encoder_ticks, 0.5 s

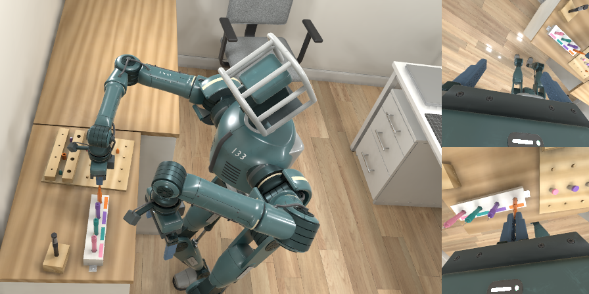R joints 93 38 -96 99 -88 86 -98, 468 -154 165, 0 0 -100, -36 -93 0, 4. L joints 148 39 -125 84 -49 102 -144, 440 254 451, 0 0 -100, 0 -100 0, 110. Torso joints 404. Base. Camera 734 791 1428, -41 -55 -72, -89 42 19
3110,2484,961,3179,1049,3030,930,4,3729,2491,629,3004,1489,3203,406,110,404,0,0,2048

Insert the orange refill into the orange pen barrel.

3078,2479,946,3173,1019,3001,931,22,3729,2491,629,3004,1489,3203,405,110,404,0,0,2048
